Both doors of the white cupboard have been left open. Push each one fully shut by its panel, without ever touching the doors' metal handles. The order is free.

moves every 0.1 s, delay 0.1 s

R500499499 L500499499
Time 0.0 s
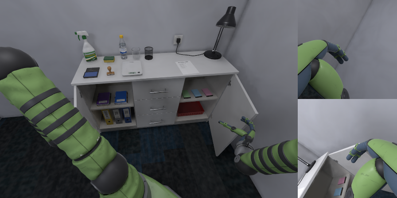C546 R615649356483524596598502517118t515472641i523610644m506610644e603550269 L359645370471536589592534517118t515527641i523390644m506390644e416545321

Lt508495502i500496499m500499500
Lt539471504i501482494m500490500
Lt569432490i502470487m499465495
Lt565397465i503456473m498457490
Lt519386445m498452478
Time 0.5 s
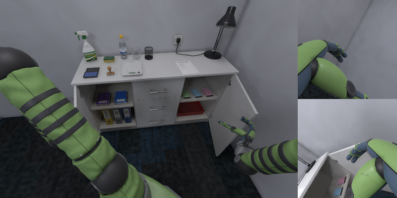C546 R615649356483524596598502517118t515472641i523610644m506610644e603549269 L359645370471536588592534517111t555501644i524373638m506376644e416545321

Lt481414453i502482484m499472482
Li501494493m500485487
Lm500494494
Lt491494498
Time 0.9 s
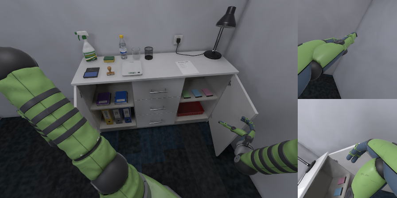C546 R615649357483524596598502517118t515472641i523610644m506610644e603549269 L359645370471536589592534517034t572383587i527340615m504330623e416545321

Rt508505502i500504499m500501500 Li500499499
Rt539529504i501518494m500510500
Rt569568490i502530487m499534495
Rt565603465i503544473m498543490
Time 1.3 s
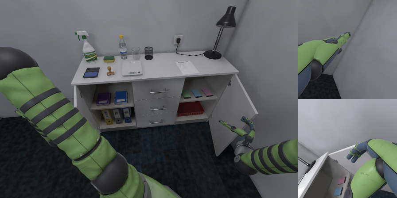C546 R615649357483524596598502517118t527479644i523616642m506613644e603549269 L359645370471536589592534517031t563378585i527338612m504326619e416545321

Rt519615445m498548478
Rt480586453i502518484m499529482
Rt470546475i501506493m500516487
Rm500505494
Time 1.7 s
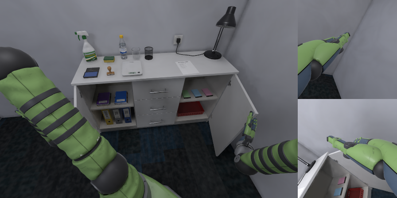C546 R615649356483524596598502517043t583605593i527659616m504668625e603549269 L359645370471536589592534517031t563378585i527338612m504326619e416545321

Rt492505498
R504504500501499501500i500501499m500501498 L502500498500502499500
R509513501501498503500 L505502498499505497500
R519526504502496505500 L510506496498510494500
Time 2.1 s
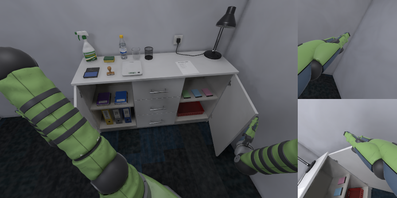C546 R615649357483524596598502517031t564621585i527662613m504673619e604550269 L359645370471536589593534517031t563378585i527338612m504326619e416545321

R529541506503494507500 L514510496496515491500
R536551507504492509500 L517514495494518489500
R540558506504492510500e544557517 L519515495493520488500
R542560504504492511500e542559514 L519515494491521488500
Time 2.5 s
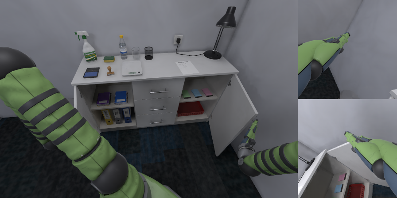C546 R622659359476520595597508523031t563622585i527662612m504674619e612559273 L363648370485541590596527503031t563378585i527338612m504326619e416544319

R542561503503493511500 L518515494491521487500
R542561502502493511500 L517514494490521487500
R542561501502493510500 L516514495489521487500
R541561502501493510500e532562501 L515513495488521488500
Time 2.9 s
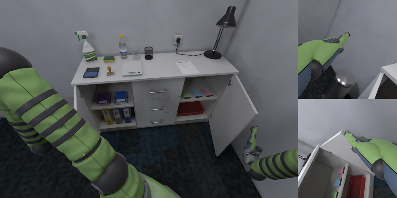C546 R634677361466513593593518531031t563622585i527662612m504674619e625578277 L370654368511549587597513480031t563378585i527338612m504326619e416543317

R541561503501493510500e528566501 L515512496488520488500
R540561505500492511500e524566499 L514511497487520489500
R540561507499492512500e521567497 L514511498487520489500
R539560510498491512500e516569497 L513511499486520490500
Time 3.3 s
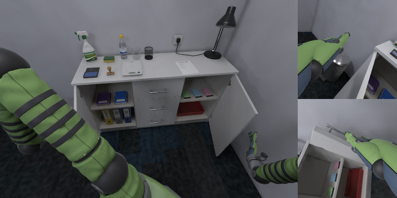C546 R646696362457508590588528539031t563622585i527662612m504674619e634598277 L376658367536556575591497459031t563378585i527338612m504326619e416543316

R538559513497490512500 L513510500485519490500
R534555518496489512500 L513510501484519490500
R530549521495488512500 L513509502483518491500
R525541524494488511500 L512509503483518492500
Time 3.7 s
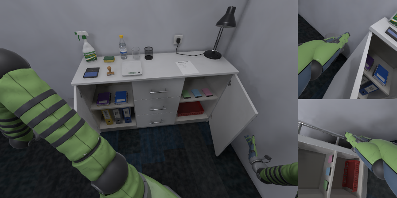C546 R657715365447503584578540548031t563622585i527662612m504674619e639620276 L382662366557560556579479443031t563378585i527338612m504326619e415543316

R520534526494489509500 L512508504482518493500
R515525525494490507500 L512507505483517494500
R510518522494492505500 L511506505485515495500
R505510517496494503500 L509505504488511497500
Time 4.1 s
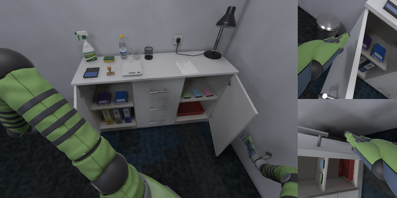C546 R663727372436501576566551555031t563622585i527662612m504674619e636642276 L386665366571563532565461434031t563378585i527338612m504326619e415545319

R502506512497497502500 L507503503491508498500
R501503507 L505502502494505499500
R501501503499500501500
hold
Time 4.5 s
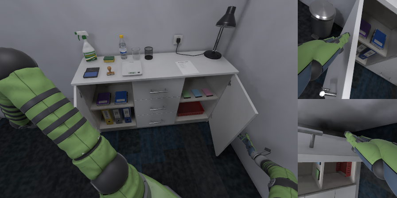C546 R664730377431502573561555556031t563622585i527662612m504674619e633653275 L389667367575564517556452433031t563378585i527338612m504326619e415546321

hold
L500499499
R500499500
hold
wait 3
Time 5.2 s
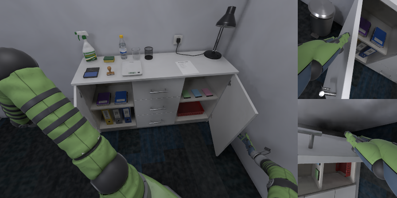C546 R665730377431502573561556556031t563622585i527662612m504674619e632653275 L389667367575564516555451433031t563378585i527338612m504326619e415546322

R500498498 L501498498
hold
hold
hold
R499499500
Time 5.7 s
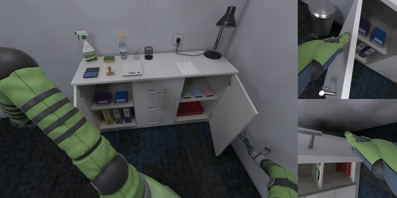C546 R665730377431502573561556556031t563622585i527662612m504674619e633653275 L390667367575564516555451433031t563378585i527338612m504326619e415546322

R494499501 L505499502
R488499503500499500500 L510499505
R482499504 L515499507
R479500504500498499500 L517500507500501499500
R477501504499498499500 L519499507500502499500
